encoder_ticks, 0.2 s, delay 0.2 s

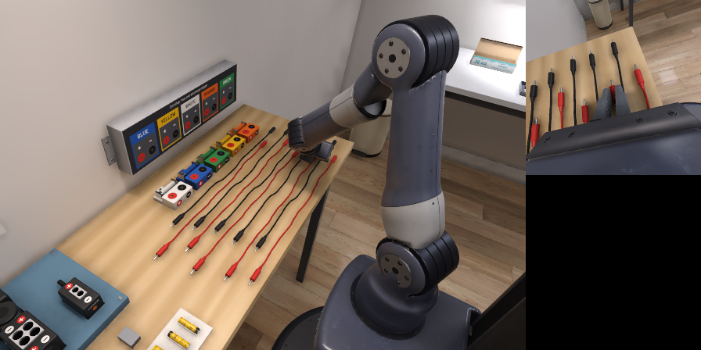R joints 25 29 109 -69 42 -63, 385 -308 20, 2 -70 -71, -100 -3 1, 10. Torso joints 361. Base. Camera 146 486 625, 35 -67 -66, -86 -51 7
2336,2380,3286,1261,2528,1328,10,361,0,0,2048

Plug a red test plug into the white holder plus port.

2317,2316,3222,1538,2571,1124,0,361,0,0,2048
